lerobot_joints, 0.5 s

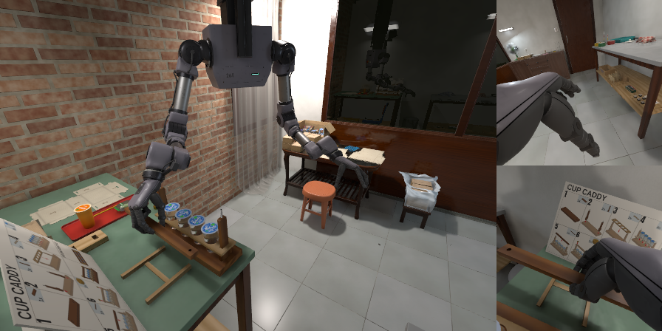R joints 5 20 89 -4 -58 71, 535 -451 954, 32 20 -93, 54 -84 1, 20, tips 15 28 124, 22 64 125, 5 63 125, -12 42 56, -28 40 51. L joints -14 10 88 -22 -22 69, 458 353 874, 44 -22 -87, -75 -62 -23, 96, tips 15 12 123, 26 -105 124, 5 -106 125, -16 -106 122, -40 -102 103. Torso joints 609. Base. Camera 1137 -369 1380, -86 31 -40, 35 94 -3
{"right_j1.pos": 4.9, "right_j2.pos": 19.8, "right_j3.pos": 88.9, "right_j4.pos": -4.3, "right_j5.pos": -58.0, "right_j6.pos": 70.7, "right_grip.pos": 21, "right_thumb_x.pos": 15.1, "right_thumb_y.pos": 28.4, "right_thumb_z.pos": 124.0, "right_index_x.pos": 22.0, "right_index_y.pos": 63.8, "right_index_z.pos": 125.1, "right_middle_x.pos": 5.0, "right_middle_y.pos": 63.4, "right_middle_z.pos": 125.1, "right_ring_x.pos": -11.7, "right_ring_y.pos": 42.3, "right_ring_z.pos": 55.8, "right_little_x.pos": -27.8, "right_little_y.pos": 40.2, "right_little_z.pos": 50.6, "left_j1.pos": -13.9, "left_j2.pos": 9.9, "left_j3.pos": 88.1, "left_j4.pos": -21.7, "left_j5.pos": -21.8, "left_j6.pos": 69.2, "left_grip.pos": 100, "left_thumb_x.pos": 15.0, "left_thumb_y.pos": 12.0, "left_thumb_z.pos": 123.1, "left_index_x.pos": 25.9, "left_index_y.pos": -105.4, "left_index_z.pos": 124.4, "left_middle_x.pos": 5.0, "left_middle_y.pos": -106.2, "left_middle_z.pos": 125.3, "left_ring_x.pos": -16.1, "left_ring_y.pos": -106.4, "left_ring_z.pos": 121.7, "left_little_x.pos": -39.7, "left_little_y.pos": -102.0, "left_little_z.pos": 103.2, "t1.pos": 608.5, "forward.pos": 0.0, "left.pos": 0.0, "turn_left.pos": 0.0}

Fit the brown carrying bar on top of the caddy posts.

{"right_j1.pos": -2.3, "right_j2.pos": 11.7, "right_j3.pos": 113.9, "right_j4.pos": -11.4, "right_j5.pos": -76.0, "right_j6.pos": 68.1, "right_grip.pos": 5, "right_thumb_x.pos": 17.9, "right_thumb_y.pos": 53.3, "right_thumb_z.pos": 114.7, "right_index_x.pos": 20.9, "right_index_y.pos": 50.5, "right_index_z.pos": 120.9, "right_middle_x.pos": 5.0, "right_middle_y.pos": 50.3, "right_middle_z.pos": 119.1, "right_ring_x.pos": -11.6, "right_ring_y.pos": 42.4, "right_ring_z.pos": 55.7, "right_little_x.pos": -27.3, "right_little_y.pos": 39.5, "right_little_z.pos": 51.2, "left_j1.pos": -13.9, "left_j2.pos": 9.9, "left_j3.pos": 88.1, "left_j4.pos": -21.8, "left_j5.pos": -21.8, "left_j6.pos": 69.3, "left_grip.pos": 100, "left_thumb_x.pos": 15.0, "left_thumb_y.pos": 11.9, "left_thumb_z.pos": 123.1, "left_index_x.pos": 25.9, "left_index_y.pos": -105.4, "left_index_z.pos": 124.4, "left_middle_x.pos": 5.0, "left_middle_y.pos": -106.2, "left_middle_z.pos": 125.3, "left_ring_x.pos": -16.1, "left_ring_y.pos": -106.3, "left_ring_z.pos": 121.7, "left_little_x.pos": -39.7, "left_little_y.pos": -102.0, "left_little_z.pos": 103.2, "t1.pos": 608.6, "forward.pos": -0.1, "left.pos": -0.1, "turn_left.pos": 0.0}
